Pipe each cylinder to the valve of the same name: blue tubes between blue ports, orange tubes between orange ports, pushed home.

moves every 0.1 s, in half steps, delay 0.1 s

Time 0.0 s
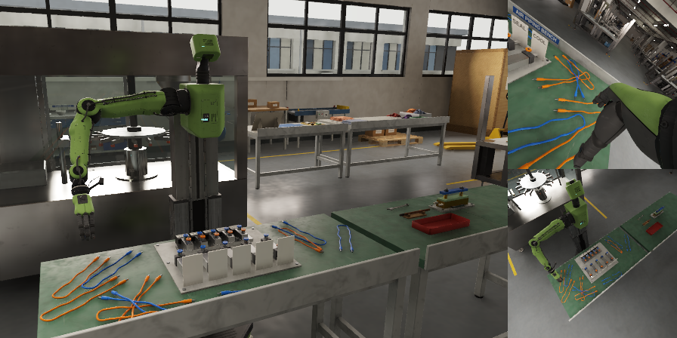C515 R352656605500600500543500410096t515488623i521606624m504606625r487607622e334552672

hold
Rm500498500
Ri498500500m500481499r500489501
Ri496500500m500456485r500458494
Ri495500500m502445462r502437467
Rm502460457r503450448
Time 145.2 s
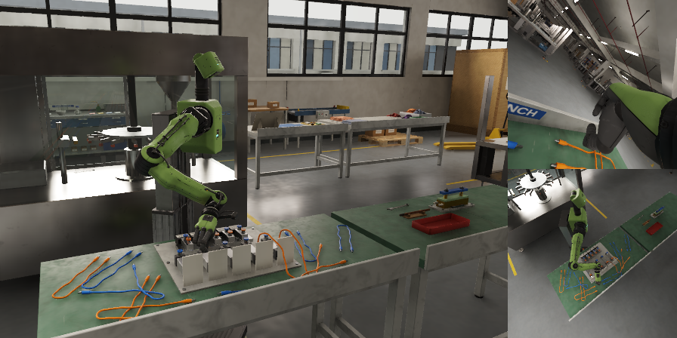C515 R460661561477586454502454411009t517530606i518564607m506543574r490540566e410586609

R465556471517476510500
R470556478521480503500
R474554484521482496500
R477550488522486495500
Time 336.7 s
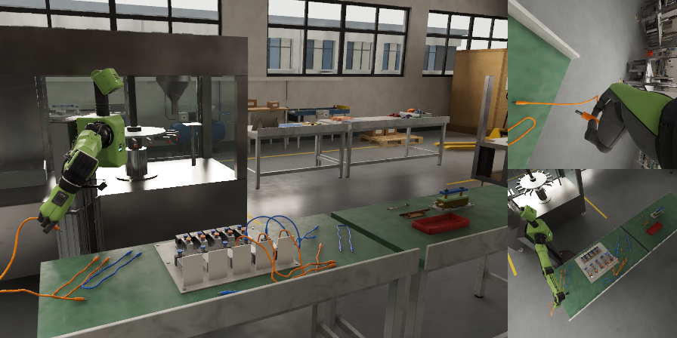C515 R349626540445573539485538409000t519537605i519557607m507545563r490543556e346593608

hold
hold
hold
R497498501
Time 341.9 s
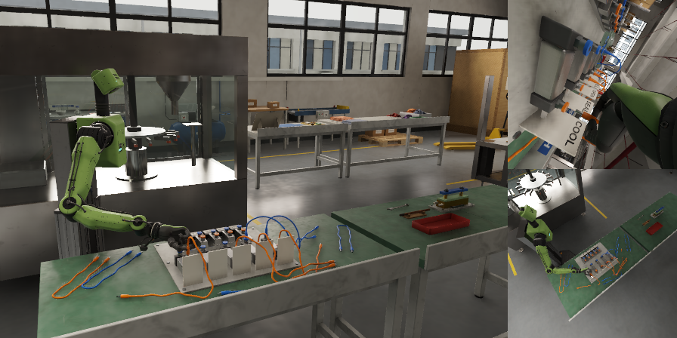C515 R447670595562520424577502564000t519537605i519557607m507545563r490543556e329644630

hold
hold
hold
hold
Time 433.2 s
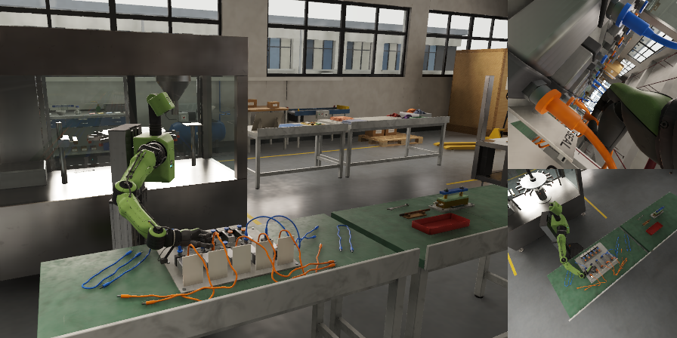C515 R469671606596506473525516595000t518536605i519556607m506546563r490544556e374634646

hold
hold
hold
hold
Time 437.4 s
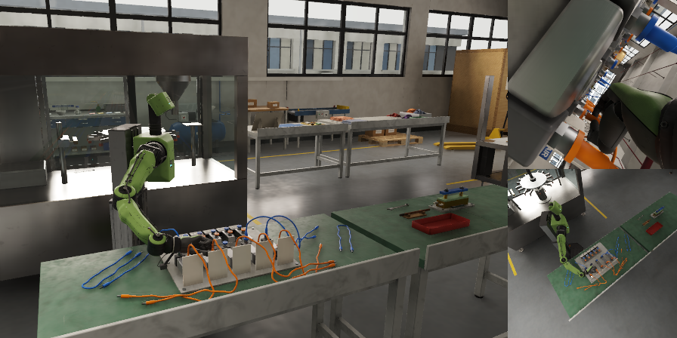C515 R469679606592512463536508593000t515538604i519557607m506546563r490544556e373639648

R495528487
hold
R493524486
hold
hold
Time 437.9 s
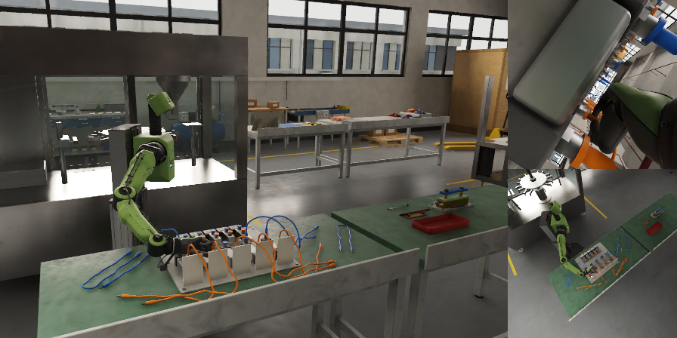C515 R469680605591511461538507592000t514538604i518558607m506546563r490544556e372641648

hold
R496516489508502501500
R498508490516502503500
R499504493512500503500
R500500496502498501500
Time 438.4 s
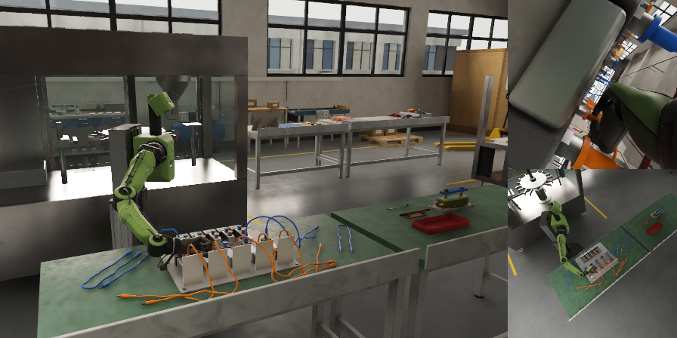C515 R469680605591516462538501592000t515539604i518558607m506546563r490544556e373640648

R498498495498498499500
R498498495
hold
hold
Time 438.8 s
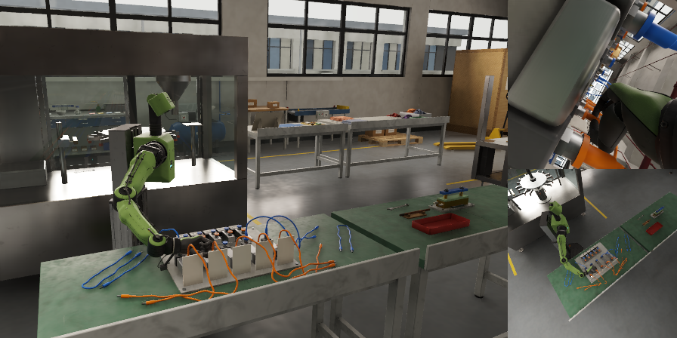C515 R469679605592516464537500593000t516538604i519558607m506546563r490544556e373640648

hold
hold
hold
R501500498500500500500
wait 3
Rt503515491i504483490
Rt501503499i501496499
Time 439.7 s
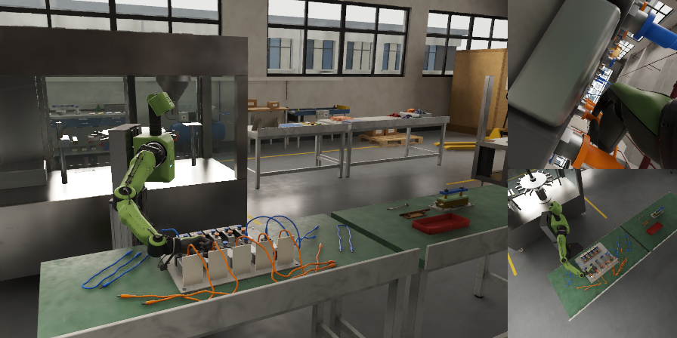C515 R469679605592516464537500593000t516538604i518557607m506546563r490544556e373640648

Rt500499500i500501500
Rt500498500i500502500
Rt500496500i499502499
Rt500494501i499505500m500499502r500499501
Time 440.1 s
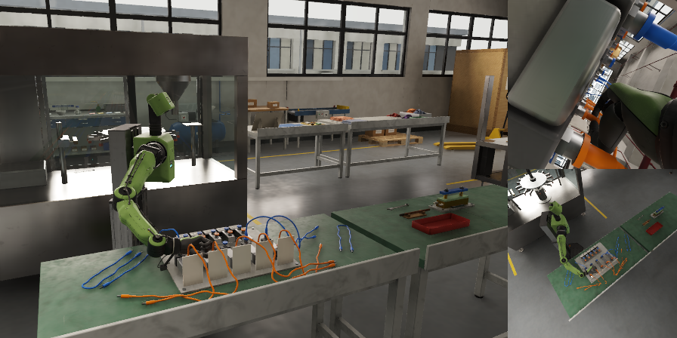C515 R469680605592516464537500593003t515535604i518560607m506546563r490544556e373640648

R500500500t501493502i499505500m500499505r500498505
Rt502496501i500505500m500500506r500499505
Rt502498501i500501500m500500506r500499505
Rm500500505r500499505
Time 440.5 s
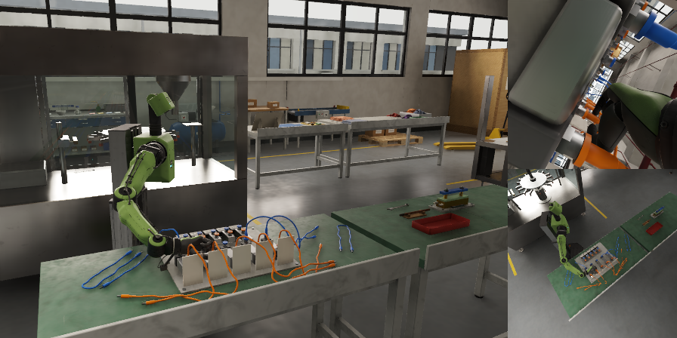C515 R469680605592516463537500593011t517529606i518566607m506545569r490542561e373640648

R495496502500498500500m500499504r500499504
R485490504502490501500m500499503r500499503
R474480508503484499500
R467464510501476498500
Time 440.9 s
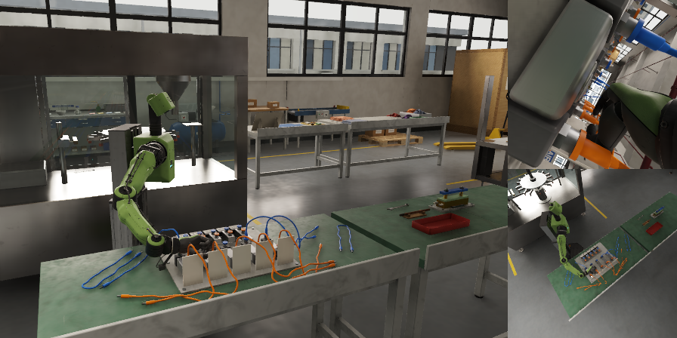C515 R466677606594516470530499595010t517529606i518565608m506543574r490540566e373638647

R466450511500472500500
R470440513497472501500
R477436512496474500500
R485440509496478498500
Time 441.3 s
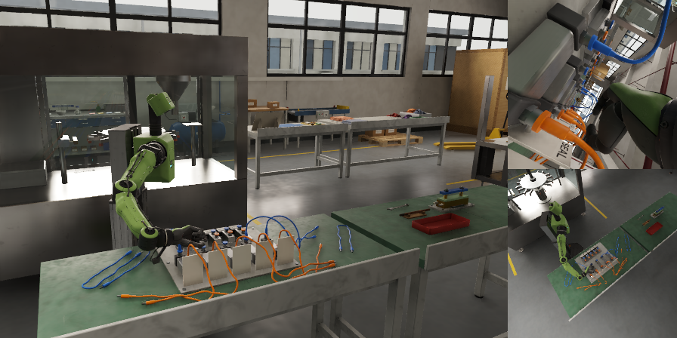C515 R460665609598516490510501599010t517529606i518565608m506543574r490540566e374630645

R491450505496484498500
R495462502496490498500
R497476503498494499500
R499488502
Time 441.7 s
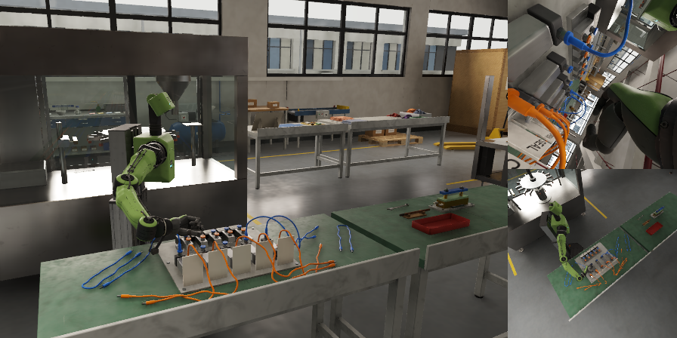C515 R459657610599515498502503600010t517529606i518565608m506543574r490540566e376625644

hold
hold
R499498502504500506500t500501500i500499500
R497494501506500516500t500503499i500497499
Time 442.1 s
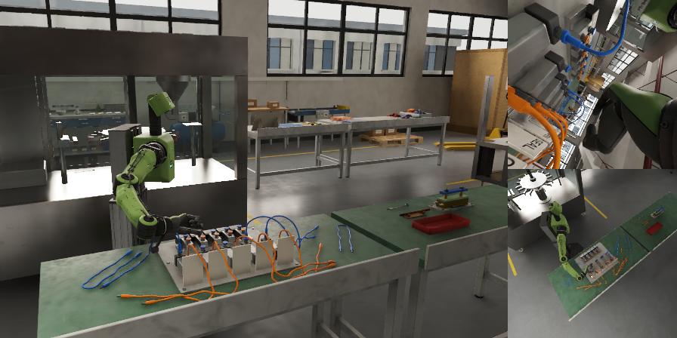C515 R459656610599515499501503600010t517529606i518565608m506543574r490540566e376624644

R497488501507500523500t500501500i500499500
R499486502509500528500
R499486502510502531500
R498486499510502533500
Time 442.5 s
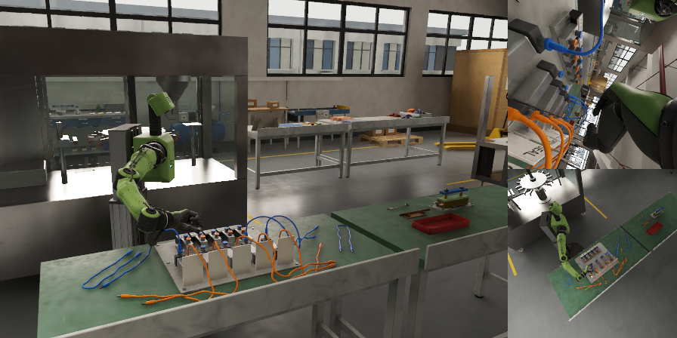C515 R458654610593536501501495600008t517530606i518564608m506543574r490540566e378617643

R498488499508502530500
R499490502508504526500
R501492503507504518500
R500494500503502512500
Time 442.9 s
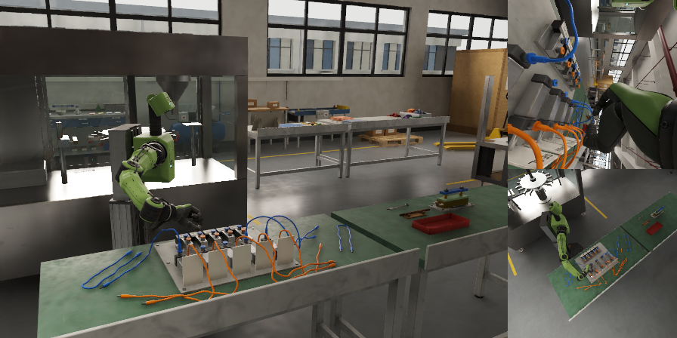C515 R457653610585552501505490599008t517530606i518564608m506543574r490540566e381611643

R500496500
hold
R499500502500500500500
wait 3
R500496500
R500490500e500490500
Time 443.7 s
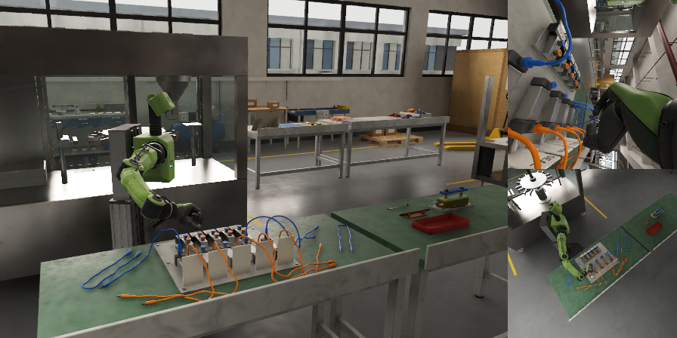C515 R457653610583556501506489599008t517530606i518564608m506543574r490540566e382609643

R502480501e500480500
R501470503e500470500
R499462502e500462500
R499454502e500456500
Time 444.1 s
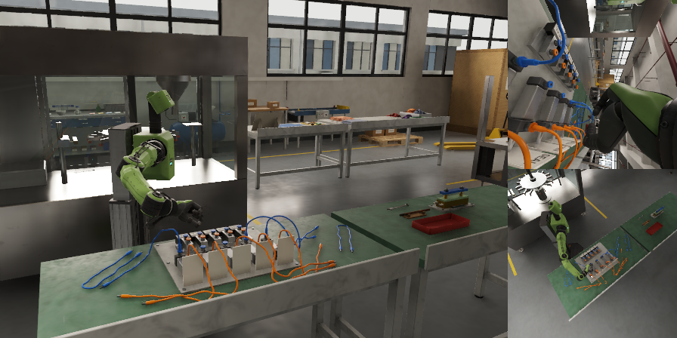C515 R458647610583556501506489599008t517530606i518564608m506543574r490540566e382603643

R499448502e502454501
R499446502e502452501
R499448502e502454501
R499454502e500456500
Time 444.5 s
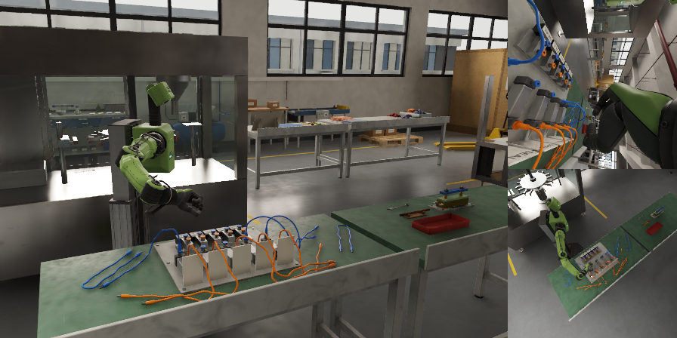C515 R457636610583556502506489599008t517530606i518564608m506543574r490540566e382592643

R499454502e500456500
R499456502e500456500
R499456502e500456500
R501456503e500456500
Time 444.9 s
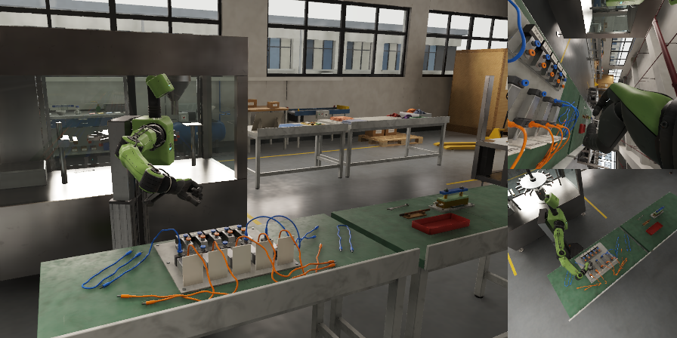C515 R457626610583556502506489599008t517530606i518564608m506543574r490540566e382582643

R501456503e500456500
R499456502e500456500
R499454502e500456500
R499452502e500456500
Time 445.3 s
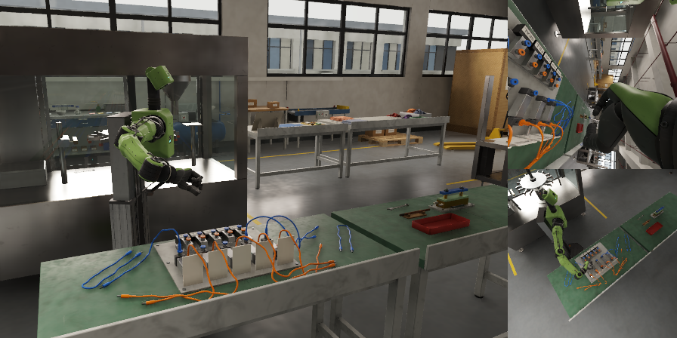C515 R457616610583556502506489599008t517530606i518564608m506543574r490540566e382572643

R499456502e500456500
R499456502e500456500
R499454502e500456500
R499454502e500456500
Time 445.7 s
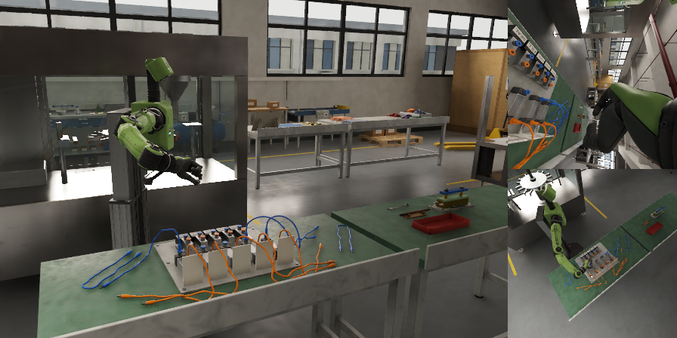C515 R457606610583556502506489599008t517530606i518564608m506543574r490540566e382562643

R499456502e500456500
R499462502e500460500
R499472502e498466499
R499482502e500480500
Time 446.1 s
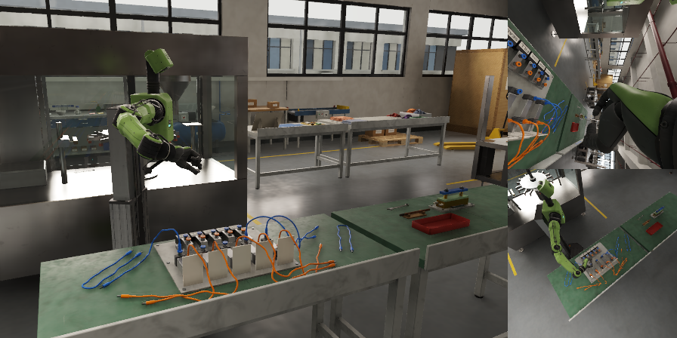C515 R457597610583556501506489599008t517530606i518564608m506543574r490540566e382553643

R500492500
hold
hold
hold
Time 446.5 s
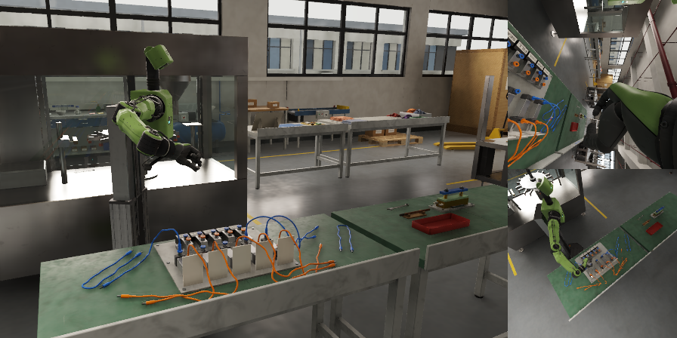C515 R457596610583556501506489599008t517530606i518564608m506543574r490540566e382552643

hold
B503500502
B513500511
B527501523
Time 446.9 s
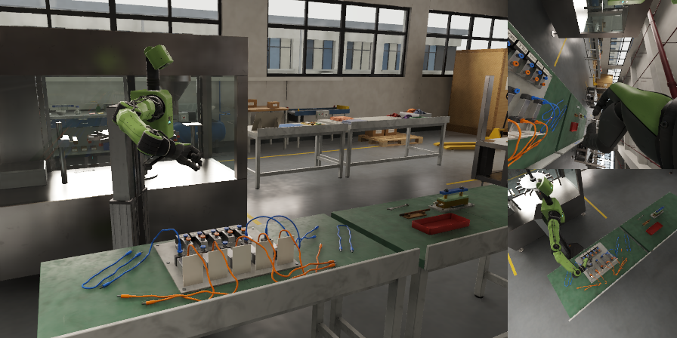C515 R460595611583555502505489599008t517530606i518564608m506543574r490540566e385552643

R514502502 B536501531
B533501527
B520500516
R487494501
